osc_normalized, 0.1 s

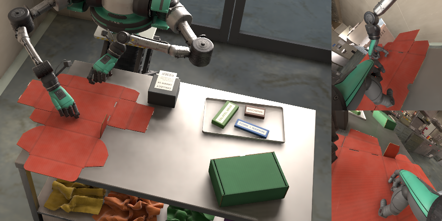R 580 -49 2, -10 8 -99, 55 84 1, 34, tips 16 13 109, 15 81 111, 6 44 75, -10 40 66, -21 39 59. L 413 18 51, 13 -6 -99, -85 51 -14, 33, tips 15 -13 109, 15 -80 111, 6 -43 74, -10 -40 66, -21 -39 60. Base. Camera 1795 602 1474, -67 -14 -73, -25 97 5

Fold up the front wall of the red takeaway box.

[0.000, 0.000, 0.000, 0.000, 0.000, 0.000, 0.27, 0.000, 0.000, 0.000, 0.000, 0.000, 0.000, 0.000, 0.000, 0.000, 0.000, 0.000, 0.000, 0.000, 0.000, 0.000, -0.048, -0.091, -0.033, -0.003, -0.008, 0.112, 0.31, 0.000, 0.000, 0.000, 0.000, 0.000, 0.000, 0.000, 0.000, 0.000, 0.000, 0.000, 0.000, 0.000, 0.000, 0.000, 0.000, 0.000, 0.000]
